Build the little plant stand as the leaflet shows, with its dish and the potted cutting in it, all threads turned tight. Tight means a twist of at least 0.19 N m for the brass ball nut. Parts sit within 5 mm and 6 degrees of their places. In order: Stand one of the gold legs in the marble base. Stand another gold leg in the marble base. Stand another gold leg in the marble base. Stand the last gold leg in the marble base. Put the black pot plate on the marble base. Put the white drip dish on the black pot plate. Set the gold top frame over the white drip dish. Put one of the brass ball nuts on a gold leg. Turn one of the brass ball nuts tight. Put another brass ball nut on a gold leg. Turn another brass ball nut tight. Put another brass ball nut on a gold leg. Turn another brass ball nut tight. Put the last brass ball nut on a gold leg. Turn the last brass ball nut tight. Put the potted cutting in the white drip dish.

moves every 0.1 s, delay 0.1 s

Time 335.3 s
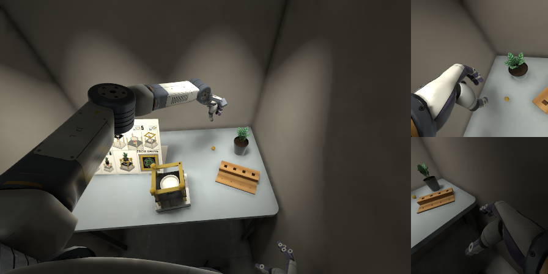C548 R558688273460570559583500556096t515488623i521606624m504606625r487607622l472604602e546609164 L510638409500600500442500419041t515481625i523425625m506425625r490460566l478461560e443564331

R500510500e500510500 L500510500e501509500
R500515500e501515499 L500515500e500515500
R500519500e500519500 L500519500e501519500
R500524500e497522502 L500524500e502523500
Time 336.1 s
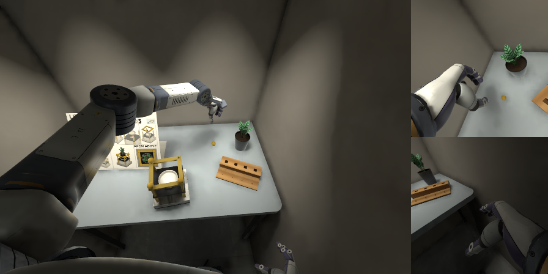C548 R558690273460570559583500556096t515488623i521606624m504606625r487607622l472604602e545610165 L510639409500600500442500419041t515481625i523425625m506425625r490460566l478461560e444565331

R500522500e500521500 L500522500e500522500
R500520500e500520500 L500520500e500520500
R500519500e501520499 L500519500e500520500
R500520500e500520499 L500520500e500520500
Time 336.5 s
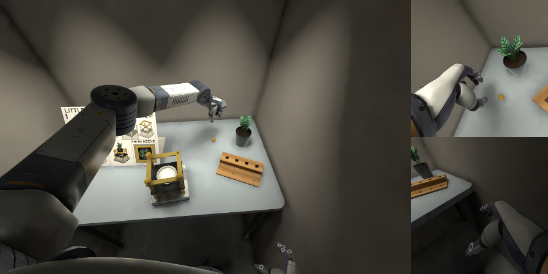C548 R558690273460570559583500556096t515488623i521606624m504606625r487607622l472604602e545610165 L510640409500600500442500419041t515481625i523425625m506425625r490460566l478461560e444565331

R500522500e499521500 L500522500e500522500
R501521500e500521500 L500521500e500521500
R500521500e501521500 L500521500e500521500
R500521500e500521500 L500520500e500521500
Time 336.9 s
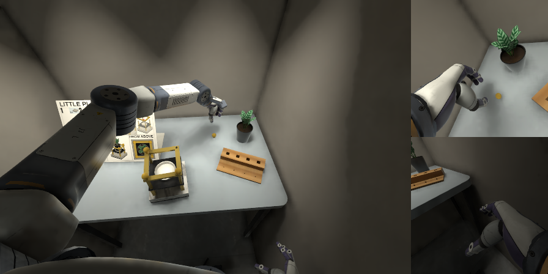C548 R558690273460570559583500556096t515488623i521606624m504606625r487607622l472604602e544610165 L510640409500600500442500419041t515481625i523425625m506425625r490460566l478461560e444565331

R500520500e501520499 L500520500e500521500
R500519500e501520499 L500519500e500519500
R500520500e500520499 L499520500e500520500
R500521500e500521500 L500521500e500521500
